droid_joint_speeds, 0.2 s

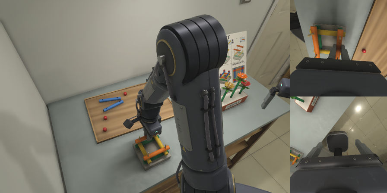R joints -39 30 -16 94 -11 66 30, 442 -58 1049, 0 0 -100, 0 -100 0, 110. L joints 3 15 -41 126 -10 30 100, 273 402 898, -1 -1 -100, 72 70 -1, 15. Torso joints 538. Base. Camera -128 320 1557, 67 17 -72, 28 -96 4

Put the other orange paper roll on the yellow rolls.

[0.00, 0.00, 0.00, 0.00, 0.00, 0.00, 0.00, 0.00, 0.10, 0.11, 0.07, 0.01, 0.09, -0.11, -0.08, 0.90, 0.000, 0.000, 0.000, 0.00]
